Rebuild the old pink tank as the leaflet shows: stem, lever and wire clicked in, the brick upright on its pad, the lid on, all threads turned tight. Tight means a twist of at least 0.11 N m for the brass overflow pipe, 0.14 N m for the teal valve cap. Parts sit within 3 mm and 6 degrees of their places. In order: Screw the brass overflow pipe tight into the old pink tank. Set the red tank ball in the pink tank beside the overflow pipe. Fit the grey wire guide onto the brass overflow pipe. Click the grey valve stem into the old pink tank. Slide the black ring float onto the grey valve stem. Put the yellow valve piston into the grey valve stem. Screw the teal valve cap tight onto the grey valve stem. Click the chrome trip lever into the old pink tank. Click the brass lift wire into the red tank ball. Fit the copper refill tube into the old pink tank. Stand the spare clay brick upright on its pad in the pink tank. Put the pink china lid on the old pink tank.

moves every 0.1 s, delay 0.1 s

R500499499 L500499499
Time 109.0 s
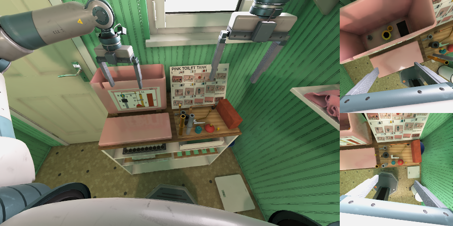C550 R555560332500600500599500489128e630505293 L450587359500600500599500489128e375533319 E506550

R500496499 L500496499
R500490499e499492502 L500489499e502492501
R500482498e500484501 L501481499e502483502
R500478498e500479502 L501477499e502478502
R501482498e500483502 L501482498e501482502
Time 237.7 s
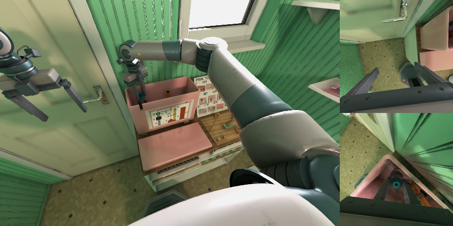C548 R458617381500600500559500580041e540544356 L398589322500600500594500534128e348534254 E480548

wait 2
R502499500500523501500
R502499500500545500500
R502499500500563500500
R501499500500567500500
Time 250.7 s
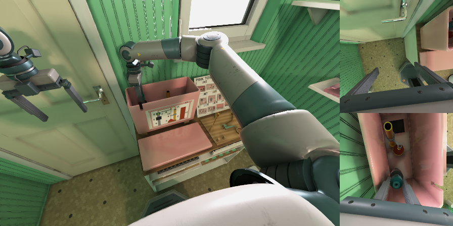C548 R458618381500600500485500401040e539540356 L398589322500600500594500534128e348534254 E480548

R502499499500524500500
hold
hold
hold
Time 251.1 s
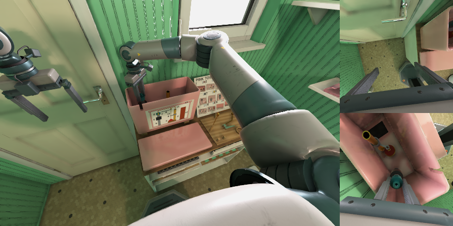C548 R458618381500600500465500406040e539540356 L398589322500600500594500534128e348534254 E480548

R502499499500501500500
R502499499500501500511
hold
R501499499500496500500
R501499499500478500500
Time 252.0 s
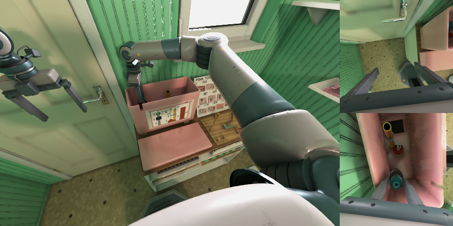C548 R458618381501600500522500402051e539541356 L398589322500600500594500534128e348534254 E480548

R501499499500436500500
R501499499500436500500
R502500499500436500500
R502500499500436500500
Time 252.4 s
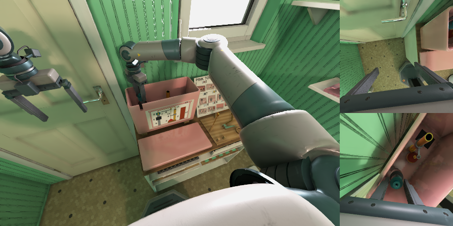C548 R458618381500600500584500445051e539543356 L398589322500600500594500534128e348534254 E480548

R502499499500436500500
R501498499500436500500
R501499499500436500500
R501500499500436500500
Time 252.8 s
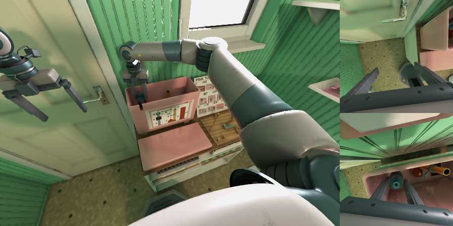C548 R458618381500600500598500519051e540545357 L398589322500600500594500534128e348534254 E480548

R502499499500439500500e498504500
R502499500500457500500
R502499500500477500460
R501499499500493500460
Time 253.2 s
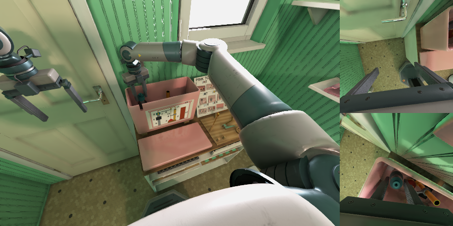C548 R458618381500600500573500569041e540545357 L398589322500600500594500534128e348534254 E480548

R501499499500503500490
R502499499500522500490
R502499499500541500490
R502499499500555500500
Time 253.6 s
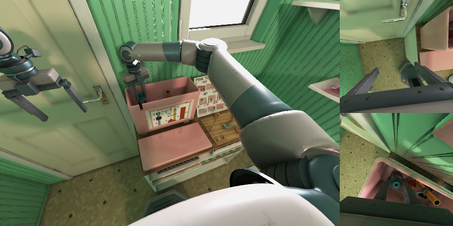C548 R458618381500600500585500553040e540545357 L398589322500600500594500534128e348534254 E480548

R502499499500560500500
R501499499500561500500e495496499
R501499499500562500500
R502499499500562500500
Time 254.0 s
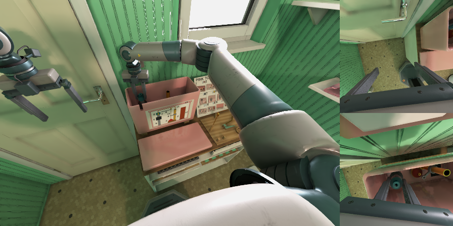C548 R458618381500600500599500483040e539544356 L398589322500600500594500534128e348534254 E480548

R502499499500561500500
R502499499500553500500
R502499499500494500490
R502499499500476500490
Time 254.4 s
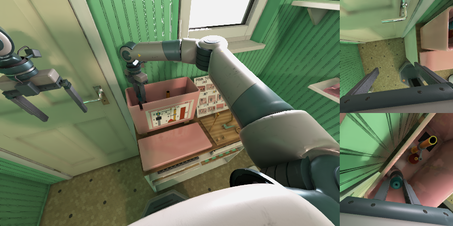C548 R458618381500600500576500435041e540543356 L398589322500600500594500534128e348534254 E480548

R501499499500473500490
hold
hold
R502499499500499500513
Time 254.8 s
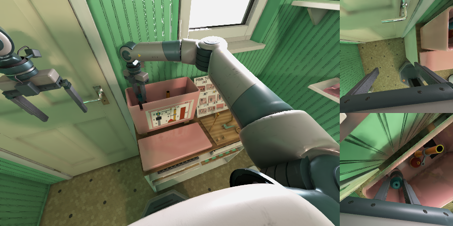C548 R458618381500600500589500454041e540544356 L398589322500600500594500534128e348534254 E480548

hold
hold
hold
R501498499
R501488499
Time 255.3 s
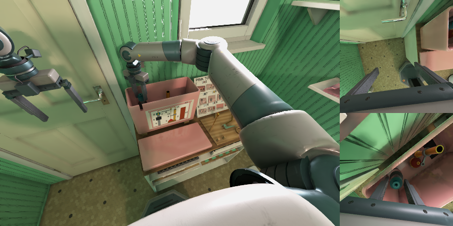C548 R458618381500600500589500454054e540544356 L398589322500600500594500534128e348534254 E480548

R501476499
R501465500
R502461499500501500500
R507467498500502500500
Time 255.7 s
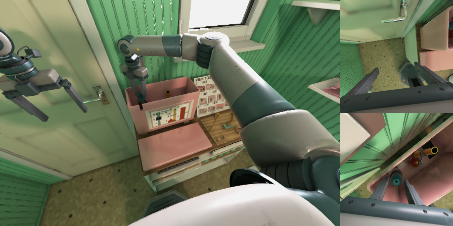C548 R458609381500600500589500454054e540539356 L398589322500600500594500534128e348534254 E480548

R515474497500503500495
R531483496500504500500
R548487495500506500500
R564490492500507500500e562490501
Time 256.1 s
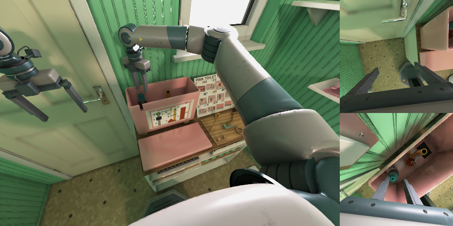C548 R466601380500600500587500450049e549534356 L398589322500600500594500534128e349534254 E480548

R575492490500508500500
R581493489499508500500
R583495488499508500500
R583495489499508499500
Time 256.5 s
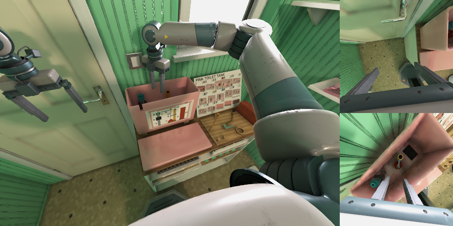C548 R492599377500600501582501442049e575532354 L398589322500600500594500534128e348534254 E480548

R582495489499508499500
R582495489499508499500e572504476
R583496488499508500500e571505471
R583496488499508500500e570506466
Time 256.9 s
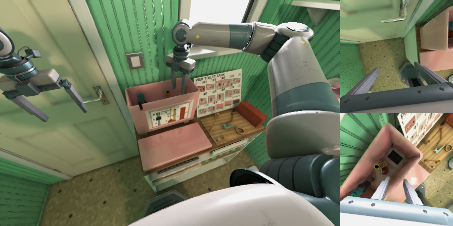C548 R520598373500600501576501435049e602533346 L398589322500600500594500534128e348534254 E480548

R583496488499508499500
R583496489499508499500
R582496489500508499500
R582496489500508499500
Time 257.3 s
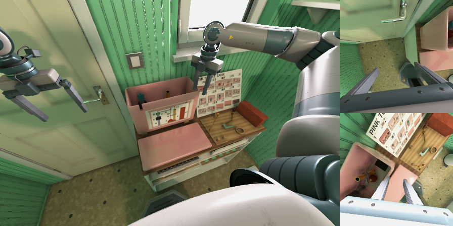C548 R548596370499600500569501428049e625537332 L397589322500600500594500534128e348534254 E480548

R582497488500508499500
R581501488499509499500e547516450
R580509489499509499500
R575523490500510499500
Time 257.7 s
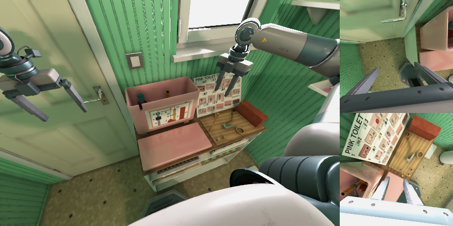C548 R576597366499600500561501421049e643543314 L397589322500600500594500534128e348534254 E480548

R568537491500511499500
R554554492500511499500
R540565494500511499500
R524574496500509499500
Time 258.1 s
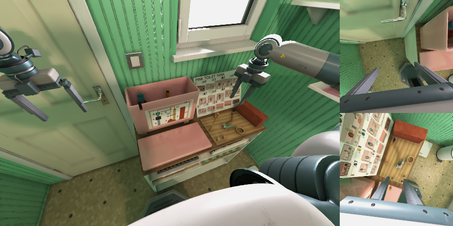C548 R596613364500600500551500414049e652552300 L397588322500600500594500534128e347534254 E480548

R513578497500509499500
R505579498501508500500
R501579498501508500500
R499574499501507500500e493506516
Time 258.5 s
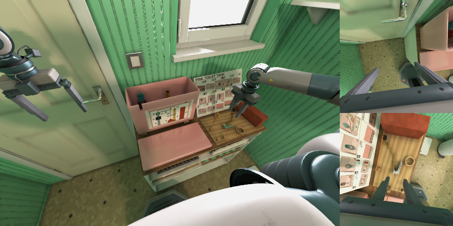C548 R600641363500600499541499409049e652555299 L397589322500600500594500534128e348534254 E480548

R499567499501507500500e490505520
R499552499501505500500
R499537499501504500500
R499520499
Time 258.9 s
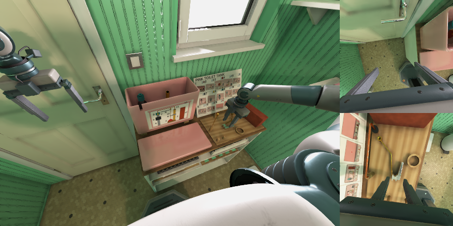C548 R600662363501600499535499406049e649558304 L397589322500600500594500534128e347534254 E480548

hold
R499501499
hold
hold
hold
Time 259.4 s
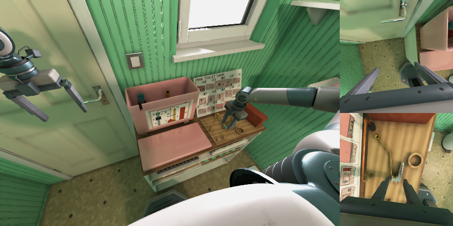C548 R600664363500600500534500406049e649558305 L397589322500600500594500534128e347534254 E480548

hold
R499498499
R497498499
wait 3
R500505498
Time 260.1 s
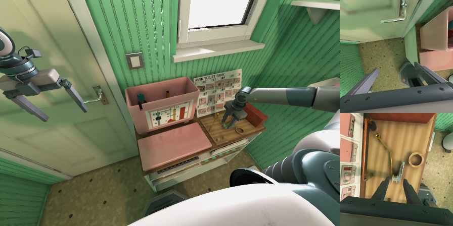C548 R599664363500600500534500406049e649558306 L397589322500600500594500534128e347534254 E480548

R500511498500501501500
R501516498
R500515499
R500510499
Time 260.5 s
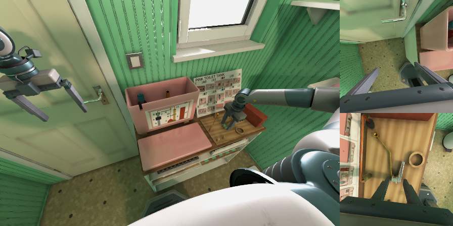C548 R600668363500600500533500406049e648559307 L397589322500600500594500534128e347534254 E480548

hold
hold
R500498499501500500460
R500498499500500500460
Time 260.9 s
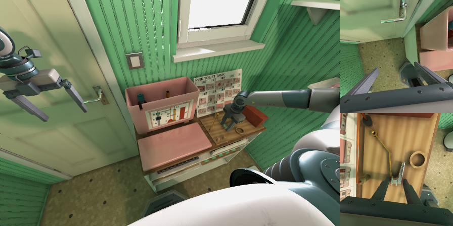C548 R600670363500600500533500406049e648559307 L397589322500600500594500534128e347534254 E480548

R499498499500500500460
R499499499
hold
R500499499500500500490
